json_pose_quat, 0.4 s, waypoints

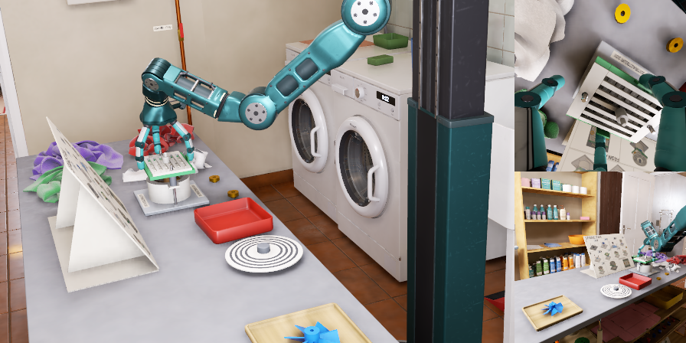R 552 -278 933, 0 0 -100, -13 99 0, 127, tips 0 -69 154, 63 36 152, -65 37 153. Base. Camera 625 1483 1514, -17 -92 -35, -98 20 -7
{"arm": {"position": [0.552, -0.278, 0.933], "rotation": [0.000, -0.066, 0.998, 0.001], "gripper": 0.127, "thumb": [0.000, -0.069, 0.154], "index": [0.063, 0.036, 0.152], "middle": [-0.065, 0.037, 0.153]}, "base": [0.000, 0.000, 0.000]}

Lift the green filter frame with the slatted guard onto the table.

{"arm": {"position": [0.552, -0.276, 0.985], "gripper": 0.113, "index": [0.051, 0.030, 0.154], "middle": [-0.053, 0.030, 0.155]}}
